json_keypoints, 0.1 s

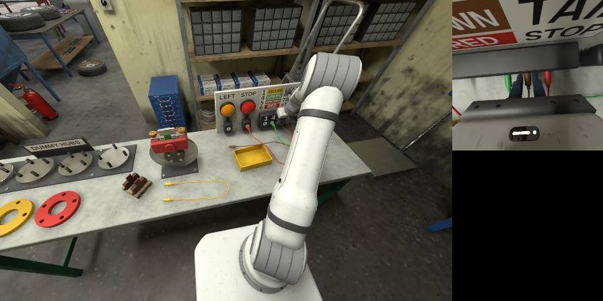R 651 -290 68, 38 1 -92, 2 -100 0, 19. Base. Head -10 49. Camera 1 136 654, 65 -12 -75, -18 -98 0
{"arm": {"points": [605.2, -291.0, 178.9, 650.5, -270.1, 67.9, 651.4, -309.6, 67.9]}, "base": [0.0, 0.0, 0.000], "head": [-0.181, 0.854]}

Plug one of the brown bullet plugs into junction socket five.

{"arm": {"points": [604.5, -291.2, 179.2, 649.9, -266.5, 68.4, 651.0, -313.2, 68.3]}, "base": [-0.1, 0.0, 0.000]}
